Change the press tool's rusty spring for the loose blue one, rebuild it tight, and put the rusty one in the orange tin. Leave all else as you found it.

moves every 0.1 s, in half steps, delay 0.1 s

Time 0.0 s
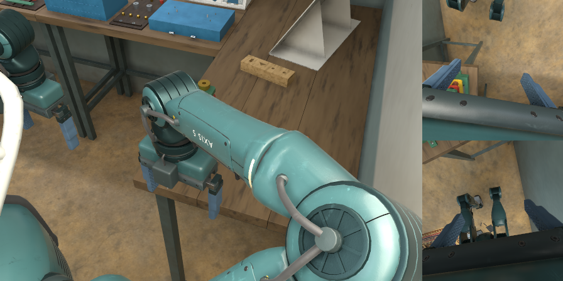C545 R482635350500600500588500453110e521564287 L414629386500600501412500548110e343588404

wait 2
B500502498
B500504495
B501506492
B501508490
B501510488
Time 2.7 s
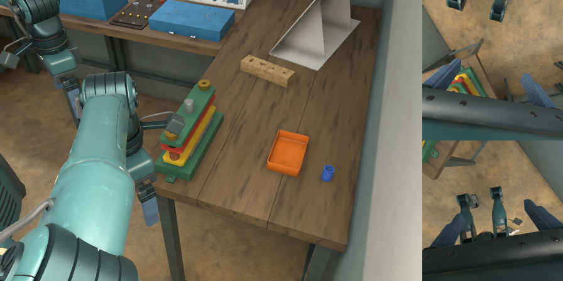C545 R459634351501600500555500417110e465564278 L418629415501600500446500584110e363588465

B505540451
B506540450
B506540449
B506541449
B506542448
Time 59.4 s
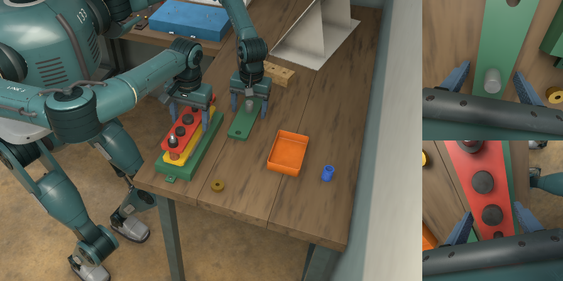C545 R478674440500600500406500534066e433611380 L521691473501600500407501536080e496614540

hold
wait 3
R502496499
R502490499
R502480499
R503468501
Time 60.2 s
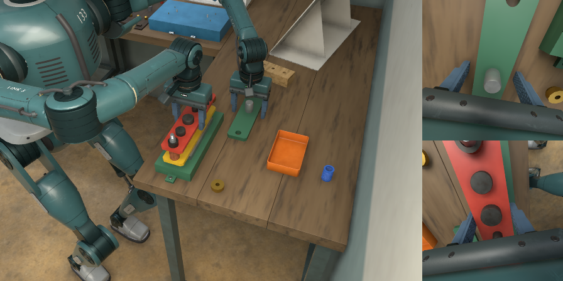C545 R478673440500600500406500534058e433611380 L521691473501600500407501536080e496614540

R503456501
R503450501502500499500
R503438501
R503436501
R501432502
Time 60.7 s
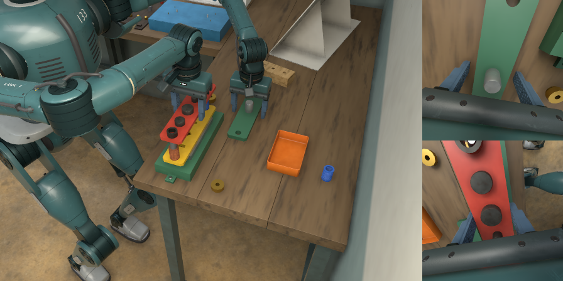C545 R479662440500600500406500535058e432606380 L521691473501600500407500536080e496614540

R498434501 L500500500
R497426495 L500488500
R494424485 L500472500
R487434466 L499444498500498500500
R478450448 L495422496500494500470
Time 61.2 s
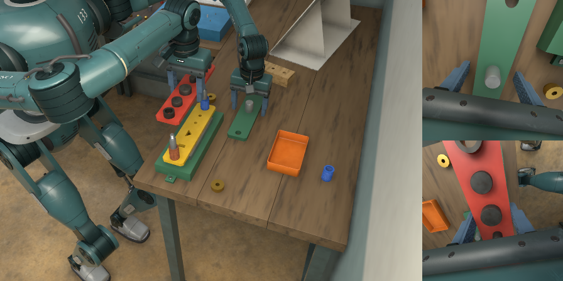C545 R477646437500600500406500535058e430598379 L521685473500600500407500536080e496612541

R473468427 L490406487500484500500
R468480414 L481402476500476500500
R466490407 L463412457500470500500e505462476
R465494405500500500500 L446430441500468500500e510460462
R465494405 L435450429500468500500e514464445
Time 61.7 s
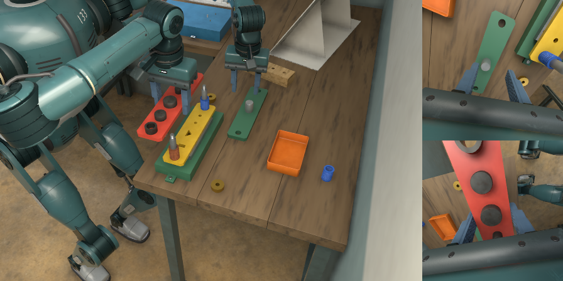C545 R469643415500600500406500535058e417598361 L513663464500600500401500515050e496604537

R465494405 L431466422500470500500e516470437
R464494408 L426478418500470500500e514468426
R466494407 L426484418500472500500
R466492407500500500500 L423486418500472500500
R465492405e429508458 L423486418498472501500
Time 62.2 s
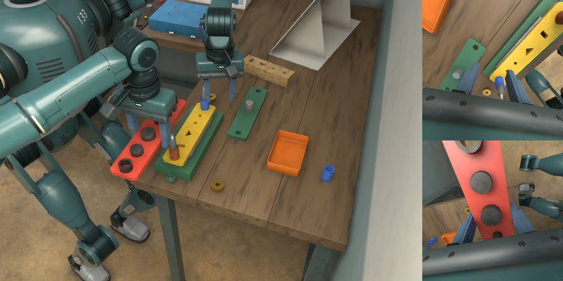C545 R460643390500600500406500534058e400602346 L494656443501600501401501489050e499596518

R466492407e430504465 L423486418498474501500
R465494409e433508470 L425486417498474501500
R470492418e442508476 L426486418500474500500
R473494430e449510481 L429488423500474500500
R480492451e465506488 L445490442498480501500
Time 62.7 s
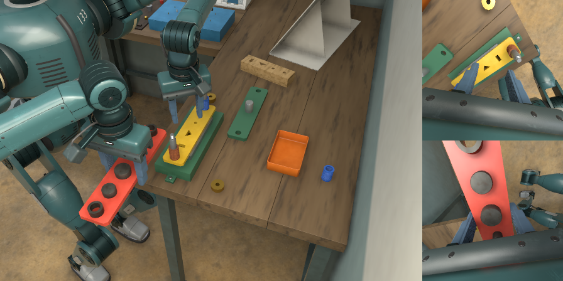C545 R452644367500600501406499534058e383605339 L475653422500600501406501465050e496589493

R487492470500500500500e478498494 L467492464498488501500
R496490489 L484496481498494501500
L491498493
hold
hold
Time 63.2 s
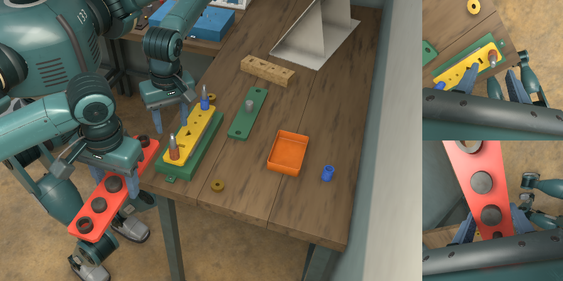C545 R450644363499600501406499534058e381605338 L470652417500600500408500460050e494588487

hold
L500500500
hold
hold
R499490503
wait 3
L498508501
L498518501
L499536503
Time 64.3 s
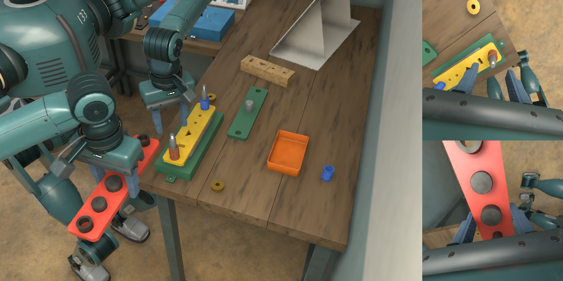C545 R450644363499600500406499534058e381605338 L470653416500600500408500460050e494589487

L498552501
L498562501
L498562501
L498558501
L498552501
